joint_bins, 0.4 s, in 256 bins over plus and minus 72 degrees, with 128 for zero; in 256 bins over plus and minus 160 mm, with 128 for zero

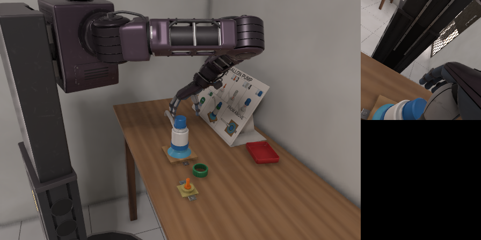R joints 96 35 -123 106 128 -62 -103, 349 -89 193, 0 0 -100, -89 46 0, 72, tips 12 -3 105, 18 81 105, 4 82 105, -11 82 102, -24 82 89. Torso joints 783. Base. Camera -197 -795 637, 53 71 -47, 81 -58 3

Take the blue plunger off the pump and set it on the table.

128 123 127 128 129 138 138 228 128 128 128 128 128 128 128 128 128 128 128 128 128 128 128 128 128 128 128
